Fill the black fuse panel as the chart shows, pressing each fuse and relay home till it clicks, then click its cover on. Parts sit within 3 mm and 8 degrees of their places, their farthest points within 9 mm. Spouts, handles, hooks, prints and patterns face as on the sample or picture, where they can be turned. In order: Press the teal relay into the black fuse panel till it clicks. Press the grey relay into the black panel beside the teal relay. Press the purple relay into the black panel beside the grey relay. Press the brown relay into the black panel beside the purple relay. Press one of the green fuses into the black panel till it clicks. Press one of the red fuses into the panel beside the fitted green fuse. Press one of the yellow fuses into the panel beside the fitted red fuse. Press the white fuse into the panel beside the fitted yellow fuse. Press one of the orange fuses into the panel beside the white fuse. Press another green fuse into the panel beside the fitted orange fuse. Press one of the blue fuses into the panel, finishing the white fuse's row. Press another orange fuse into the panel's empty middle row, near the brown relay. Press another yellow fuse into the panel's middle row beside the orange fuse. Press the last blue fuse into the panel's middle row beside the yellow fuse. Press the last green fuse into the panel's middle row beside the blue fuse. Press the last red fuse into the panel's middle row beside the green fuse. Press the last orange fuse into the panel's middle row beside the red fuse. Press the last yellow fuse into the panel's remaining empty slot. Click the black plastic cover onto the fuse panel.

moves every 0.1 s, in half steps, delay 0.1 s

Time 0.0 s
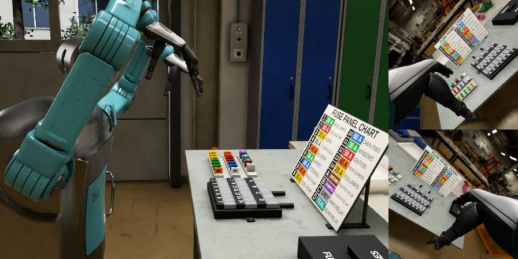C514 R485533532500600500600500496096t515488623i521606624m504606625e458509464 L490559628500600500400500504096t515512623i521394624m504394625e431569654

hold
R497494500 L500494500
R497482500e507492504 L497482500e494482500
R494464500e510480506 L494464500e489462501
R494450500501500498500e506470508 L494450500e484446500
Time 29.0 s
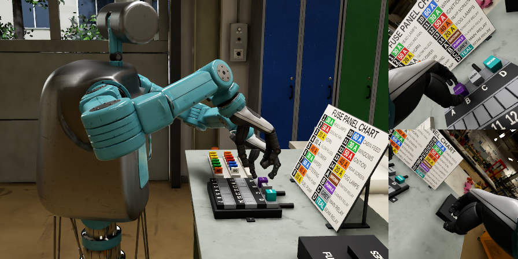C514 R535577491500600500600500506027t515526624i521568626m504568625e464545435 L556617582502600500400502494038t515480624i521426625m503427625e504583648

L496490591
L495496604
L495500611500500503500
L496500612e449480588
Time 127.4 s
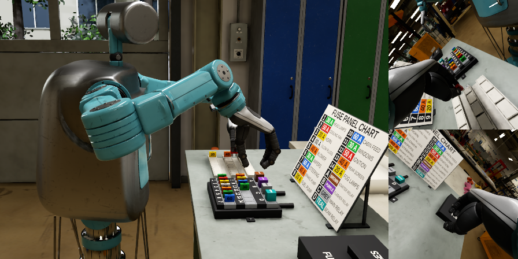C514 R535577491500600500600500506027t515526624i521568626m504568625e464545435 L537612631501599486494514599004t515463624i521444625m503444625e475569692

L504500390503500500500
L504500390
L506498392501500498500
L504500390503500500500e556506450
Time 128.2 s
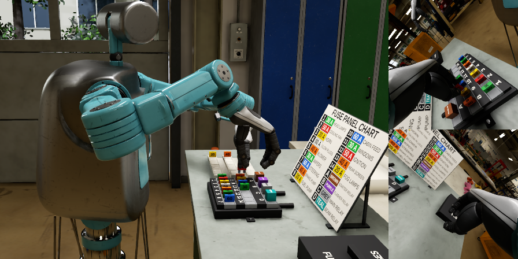C514 R535578491500600500600500506027t515526624i521568626m504568625e464545435 L539612588500599490494510599004t515463624i521444625m503444625e495573674

L506506395501500498500
L504516406503500500500t501484494i500510497e537502426
L503530442
L501538477
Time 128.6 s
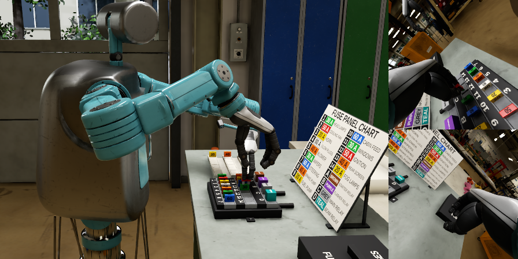C514 R535578491500600500600500506027t515526624i521568626m504568625e464545435 L540614567500600492494508600004t515463624i521444625m503444625e504574658

L500528497
hold
hold
L500500500
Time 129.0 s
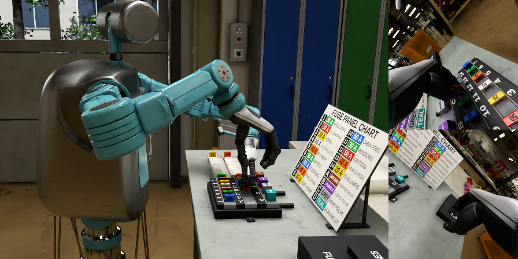C514 R535578491500600500600500506027t515526624i521568626m504568625e464545435 L540619566500600491494509599004t515463624i522444626m503444625e505576655

hold
L500504500t502477491i498514494m501508497
L499510502t502476490i498515493m501509496
L499518502t502475489i498516493
L499522502
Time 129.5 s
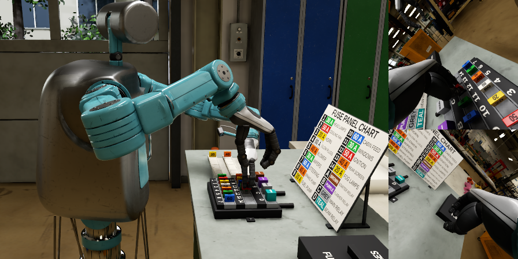C514 R535578491500600500600500506027t515526624i521568626m504568625e464545435 L540620566500600491494509599004t515463624i521445625m504444625e504577655

L499526502
L500538503
L500538503
L499534504t504476490i501517493
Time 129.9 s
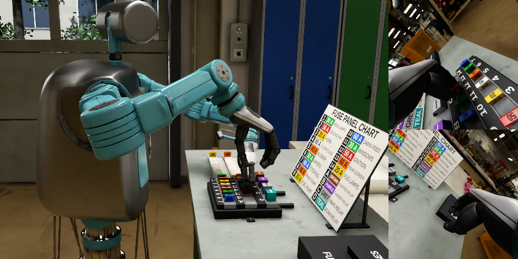C514 R535577491500600500600500506027t515526624i521568626m504568625e464544435 L540622566501600490494510599003t514462624i519444625m504444625e504579655

hold
hold
hold
L496516502t502481493i496513495m500507497
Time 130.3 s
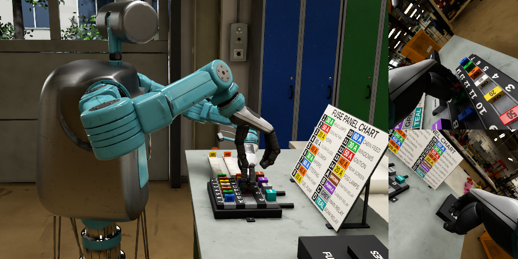C514 R535578491500600500600500506027t515526624i521568626m504568625e464545435 L541624566502600490494510599003t516462624i525445625m504444625e503579655

L496506499t500494498i498504498m500502499
L497504497502500501500t500501500i500499500m500499500
L497502497t500501500
L497500497t500501500i501498500m500498500
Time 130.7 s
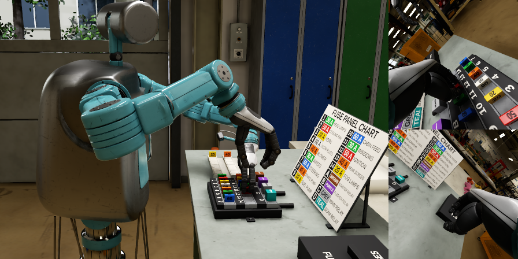C514 R535578491500600500600500506027t515526624i521568626m504568625e464545435 L541623566501600491494509599006t515464624i524444625m504443625e504579655

L500496497t501501500i501498500m500498500
L500488497t501502500i501497500m500497500
L498480499t501502499
L500470500
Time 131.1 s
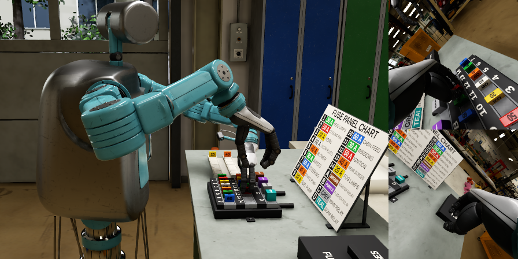C514 R535578491500600500600500506027t515526624i521568626m504568625e464545435 L540623566501600491494509599011t515467624i525441626m504441625e504579655

L500466506m500499500
L498470533t500500501i499498500m500499500
L497478566i497498500e480484554
L496490594499500502500i497499500e466488574
